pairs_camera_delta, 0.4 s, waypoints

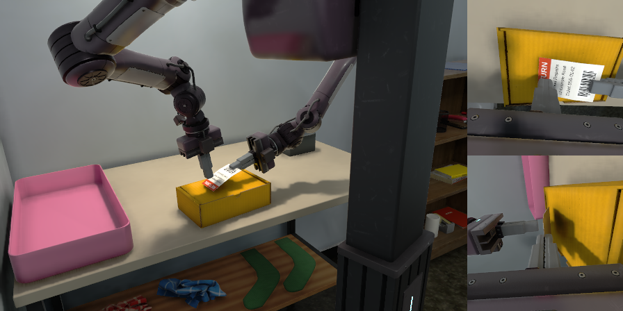R 3 34 1067, -80 45 -39, 26 85 45, 0. L -69 48 1022, 19 89 41, 82 -38 42, 0. Base. Camera 500, -5 -94 -33

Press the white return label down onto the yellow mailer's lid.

R: position x=+5 y=+21 z=+7 rotation rx=+0.1 ry=+0.3 rz=+0.6 grip=+4 | L: position x=+11 y=+17 z=+11 rotation rx=-0.1 ry=-0.3 rz=+0.2 grip=+2 | base forward=-1 left=+0 turn_left=+0.0
